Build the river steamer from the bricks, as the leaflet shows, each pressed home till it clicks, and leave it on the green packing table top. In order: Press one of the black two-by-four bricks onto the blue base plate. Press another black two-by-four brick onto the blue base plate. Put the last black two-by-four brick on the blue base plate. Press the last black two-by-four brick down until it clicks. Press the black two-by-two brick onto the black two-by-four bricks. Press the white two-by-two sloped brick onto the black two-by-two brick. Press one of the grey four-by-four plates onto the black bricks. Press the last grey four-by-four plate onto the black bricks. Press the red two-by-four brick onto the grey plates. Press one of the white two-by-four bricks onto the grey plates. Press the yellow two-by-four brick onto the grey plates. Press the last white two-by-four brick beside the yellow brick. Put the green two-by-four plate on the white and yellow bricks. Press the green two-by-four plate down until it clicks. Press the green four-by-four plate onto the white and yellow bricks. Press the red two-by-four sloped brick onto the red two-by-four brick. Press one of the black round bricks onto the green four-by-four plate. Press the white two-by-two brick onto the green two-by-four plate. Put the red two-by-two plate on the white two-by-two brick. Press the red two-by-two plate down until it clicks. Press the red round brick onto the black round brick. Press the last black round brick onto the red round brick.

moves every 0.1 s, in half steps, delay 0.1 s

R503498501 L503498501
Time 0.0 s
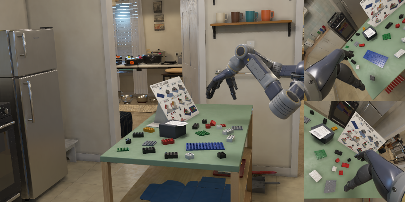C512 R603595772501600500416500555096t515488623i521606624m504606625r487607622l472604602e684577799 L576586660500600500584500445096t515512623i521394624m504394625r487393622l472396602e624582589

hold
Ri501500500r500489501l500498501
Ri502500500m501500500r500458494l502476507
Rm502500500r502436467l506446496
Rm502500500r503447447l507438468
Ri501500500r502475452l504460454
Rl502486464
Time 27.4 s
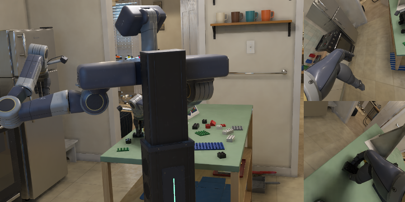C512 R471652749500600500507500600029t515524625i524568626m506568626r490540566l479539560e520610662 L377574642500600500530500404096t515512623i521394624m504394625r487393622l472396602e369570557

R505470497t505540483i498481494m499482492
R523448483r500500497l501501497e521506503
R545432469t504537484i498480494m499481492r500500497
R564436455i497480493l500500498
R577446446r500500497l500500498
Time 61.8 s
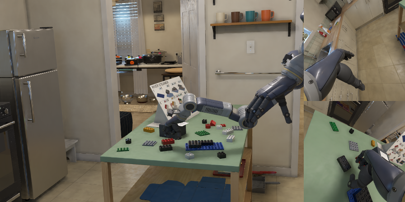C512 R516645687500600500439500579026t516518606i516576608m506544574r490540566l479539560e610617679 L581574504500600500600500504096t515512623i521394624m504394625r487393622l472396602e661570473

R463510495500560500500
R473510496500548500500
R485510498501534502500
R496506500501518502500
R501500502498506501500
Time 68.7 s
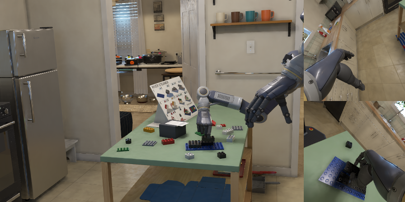C512 R562644686499600500495500400017t516523608i517564610m506545563r490543556l478542551e631616701 L581574504500600500600500504096t515512623i521394624m504394625r487393622l472396602e661570473

hold
hold
R502500499501500497500
R499506498502500492500
R493514497502500489500t498505496
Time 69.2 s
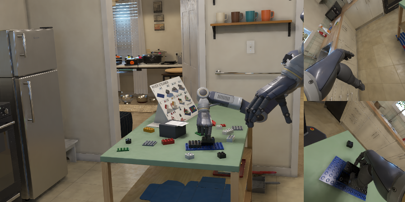C512 R563646686500600500495500400017t516523608i517564610m506545563r490543556l478542551e632616702 L581574504500600500600500504096t515512623i521394624m504394625r487393622l472396602e661570473

R496520498503500493500
R500522500
R499518503
R500510504
R499504503
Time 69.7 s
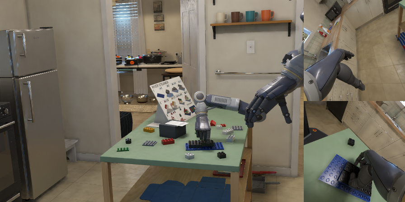C512 R562651686506600502495502400017t516523608i517564610m506545563r490543556l478542551e629615701 L581574504500600500600500504096t515512623i521394624m504394625r487393622l472396602e661570473

hold
hold
Rt499504497i502490496
Rt500501499i501497499
Rt500499500i500501500
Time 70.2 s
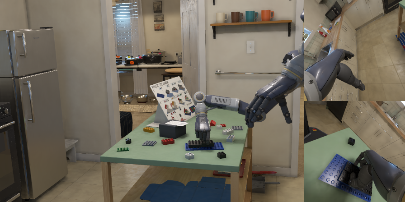C512 R561651686506600502495503400017t516523608i517564610m506545563r490543556l478542551e629615701 L581574504500600500600500504096t515512623i521394624m504394625r487393622l472396602e661570473

R503500501t499497500i499502500
Rt499496500i499504499
Rt499495501i499505500
Rt499494500i499508499m500499505r500498504l500498504
Rt499495499i499505498m500498507r500499504l500499503
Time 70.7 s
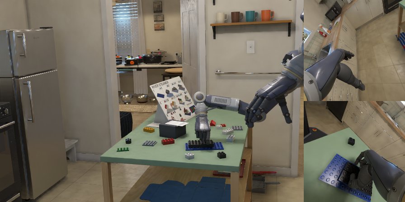C512 R561651686506600502495502400023t515519608i517569610m506545563r490543556l478542551e629615701 L581574504500600500600500504096t515512623i521394624m504394625r487393622l472396602e661570473

Ri500503498m500498507r500498507l501498506
Rt501498499m500500506
Rt502499499m500500505r500500504l500500503
Rr500500502l500500502
Rt502500499r500500502l500500502
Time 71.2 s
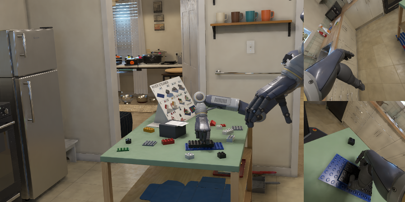C512 R561651686506600502495502400027t515516607i517573608m506543573r490541564l478540557e629615701 L581574504500600500600500504096t515512623i521394624m504394625r487393622l472396602e661570473

Rt501502499l501499502
Rt501505499r500500502
Rt500504500
hold
hold
hold
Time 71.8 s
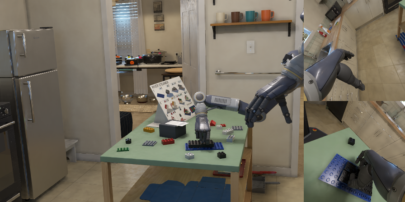C512 R561651686506600502495502400023t517521607i517573608m506543574r490541566l479539559e629615701 L581574504500600500600500504096t515512623i521394624m504394625r487393622l472396602e661570473

hold
R502494499t499495501i499505500
R502476499t498489509i498513512
R502462499t499487513i499511513
R502474492498500501500
R502492485499500503500t498496505i500503503
R503500479499500503500t499499501i500502501
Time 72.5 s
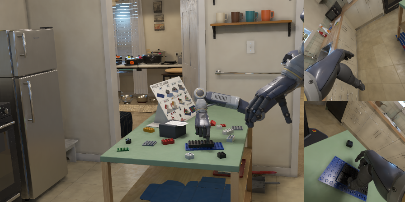C512 R561646685505600502495502400041t515508618i515585620m506543574r490541566l479539559e628614702 L581574504500600500600500504096t515512623i521394624m504394625r487393622l472396602e661570473

R503500479498500504500t500499501
R502498480498500504500
R503498482498500504500
R503500479499500506500
R503502482
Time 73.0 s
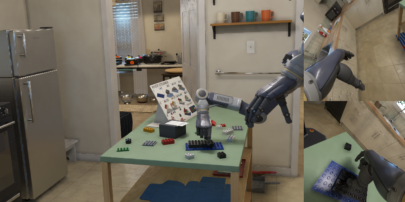C512 R561646679502600500495500400044t515506620i515587621m506543574r490541566l479539559e630617700 L581574504500600500600500504096t515512623i521394624m504394625r487393622l472396602e661570473

R502504489
R502508496
R502514499
R501518502
R501520502t499500500
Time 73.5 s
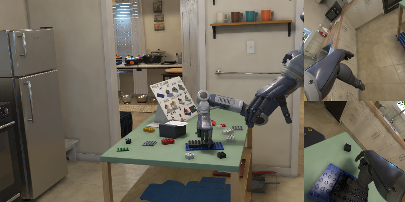C512 R561648676500600500495500400043t515507620i515587621m506543574r490541566l479539559e631619698 L581574504500600500600500504096t515512623i521394624m504394625r487393622l472396602e661570473

R503526501
R503534501t499499500
R502534503
R501536502
R501534502t500498501
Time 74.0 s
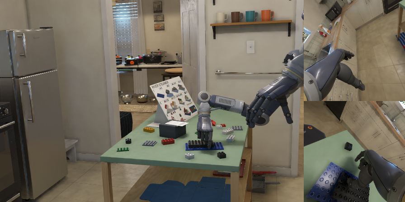C512 R562649677499600503494503400043t515508619i515587621m506543574r490541566l479539559e631619698 L582574503500600500600500504096t515512623i521394624m504394625r487393622l472396602e661570473

hold
hold
R501508502t500497502e503500505
R501486502
R502476503t500498501
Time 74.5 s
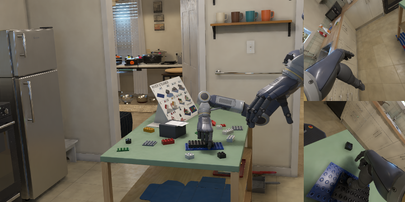C512 R562649676500600504495504400043t515507620i515587621m506543574r490541566l479539559e631619698 L581574503500600500600500504096t515512623i521394624m504394625r487393622l472396602e661570473

R506476501
R506484498t500501500
R503494501498500501500
hold
Rt500501499
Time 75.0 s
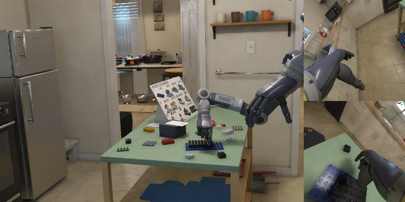C512 R562645677500600500495500400045t515506621i515587621m506543574r490541566l479539559e631618699 L581574504500600500600500504096t515512623i521394624m504394625r487393622l472396602e661570473

hold
hold
Rt500499500i500501500m500500501
Rt501495503i502506503m499501512
Rt501489504i505509504m498513534
Rt501486504i506513504m499544548
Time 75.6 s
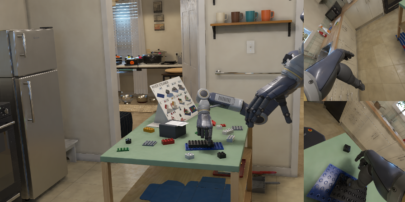C512 R562645677500600500495500400046t515505620i515589622m506543577r490541566l479539559e631618699 L581574504500600500600500504096t515512623i521394624m504394625r487393622l472396602e661570473

Rt500487501i506510502m501558539
Rt501491499i504505500m502550518
Rt499496499i503504499m502527502
hold
hold
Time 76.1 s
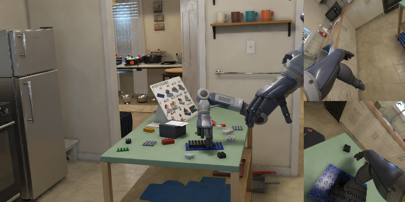C512 R562645677500600500495500400096t516488623i523603625m506603626r490541566l479539559e631618699 L581574504500600500600500504096t515512623i521394624m504394625r487393622l472396602e661570473

R506498491500496500500t500508501i500489501m500492500
R512498481500494500500t500511501m500488500
R516500473500490500500t500514501i500487500m500488500
R520500468500488500500t500513500i500489500m500488500e506502501
R522500464500488500500t500513500i500488500m500488500e508496509
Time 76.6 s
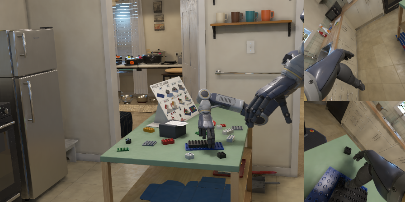C512 R563645673500600500499500400081t515498624i524594625m506595625r490541566l479539559e631619698 L581574504500600500600500504096t515512623i521394624m504394625r487393622l472396602e661570473

R521498466500488500500t500514500i500488500m500488500e508492512
R521498466498488501500t500506500i500491500m500489500e505492511
R521500466498488501500t500504500i500495500m500495500e503498505
R521500466500488500500t500503500i500497500m500496500
R521500463500486500500i500499500
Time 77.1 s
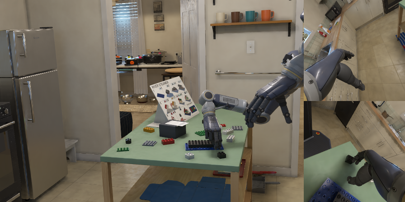C512 R569645663500600500511500401050t515513624i524578625m506578626r490541566l479539559e633618701 L581574504500600500600500504096t515512623i521394624m504394625r487393622l472396602e661570473

R522500464500486500500i500497500m500497500r500500499e497498499
R521502466499488498500i500499500m500499500r500499500e499490510
R516502473499490498500i500501500e497492507
R513500483498494501500i500501500m500501500
Ri500501500
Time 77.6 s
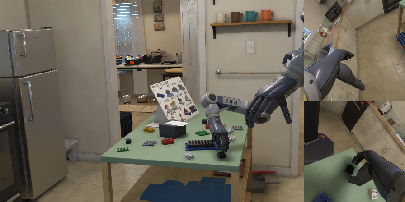C512 R574646654500600500523500403045t515516624i524576625m506576625r490540566l479539559e633618701 L581574504500600500600500504096t515512623i521394624m504394625r487393622l472396602e661570473

R503500498500500500500r500501500
hold
hold
R499514503500498500500t500504500i500497500m500497500
R499530503500496500500t500506499m500497499r500500499
